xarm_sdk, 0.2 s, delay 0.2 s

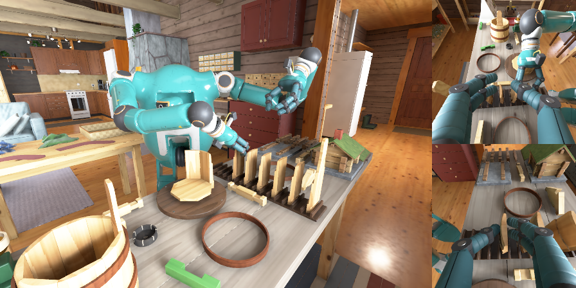R 393 226 121, -45 61 -65, 80 60 0, 11, tips 0 -15 146, 12 13 147, -12 14 147. L 457 317 278, 39 -67 -64, -87 -50 -1, 22, tips 0 20 145, 12 -19 147, -12 -19 147. Base. Camera 1045 46 364, -94 14 -31, 15 99 -1
right.set_servo_cartesian([392.9, 225.9, 120.5, 179.7, -49.5, 126.8])
right.set_gripper_position(73)
right.move_thumb(0.0, -14.9, 145.6)
right.move_index(11.5, 12.5, 147.1)
right.move_middle(-11.5, 13.5, 147.0)
left.set_servo_cartesian([456.8, 317.4, 277.8, -179.3, -50.5, -60.6])
left.set_gripper_position(149)
left.move_thumb(0.0, 20.2, 145.4)
left.move_index(11.5, -19.0, 146.7)
left.move_middle(-11.5, -19.0, 146.7)
base.move(0.0, 0.0, 0.0)

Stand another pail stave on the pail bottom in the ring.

right.set_servo_cartesian([393.4, 225.9, 121.0, 179.7, -49.5, 126.8])
right.set_gripper_position(0)
right.move_thumb(0.0, 3.7, 137.8)
right.move_index(11.5, -2.8, 141.2)
right.move_middle(-11.5, -1.3, 141.2)
left.set_servo_cartesian([456.8, 317.4, 277.7, -179.2, -50.6, -60.7])
left.set_gripper_position(153)
left.move_thumb(0.0, 20.7, 146.2)
left.move_index(11.5, -19.3, 146.9)
left.move_middle(-11.5, -19.3, 146.9)
base.move(0.0, 0.1, 0.0)
